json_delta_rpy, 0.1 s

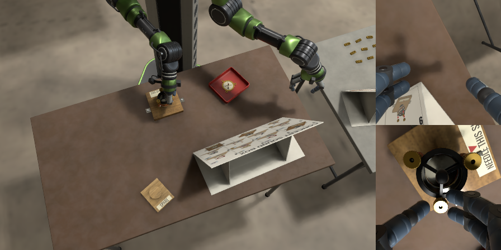R 409 157 100, 0 0 -100, -98 -21 0, 19, tips 0 -19 146, 12 17 147, -12 18 147. L 245 691 145, 0 0 -100, -1 100 0, 64, tips 0 41 145, 12 -40 147, -12 -41 147. Base. Camera 1036 419 1341, -38 -12 -92, -27 96 -1

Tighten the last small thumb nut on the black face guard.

{"right": {"grip": 0.06, "thumb": {"thumb_x": 0.0, "thumb_y": 0.9, "thumb_z": 0.0}}}
